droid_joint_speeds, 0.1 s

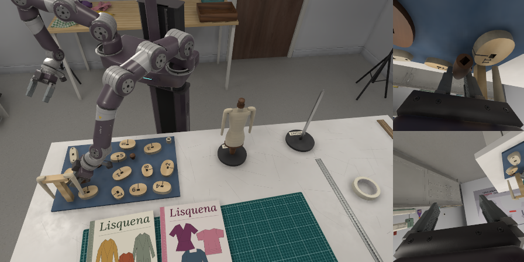R joints 65 56 2 132 -58 -60 -12, 356 -436 187, 82 -1 -58, 0 100 -1, 94. L joints -15 83 2 68 -74 -26 40, 606 -55 52, 39 -54 -75, 81 58 1, 29. Torso joints 875. Base. Camera 938 629 975, -63 -26 -73, -39 92 1

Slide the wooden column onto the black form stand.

[0.00, 0.00, 0.00, -0.01, -0.01, 0.00, 0.01, 0.00, 0.18, 0.11, -0.17, -0.03, -1.05, -0.40, 0.38, 0.75, 0.000, 0.000, 0.000, 0.00]
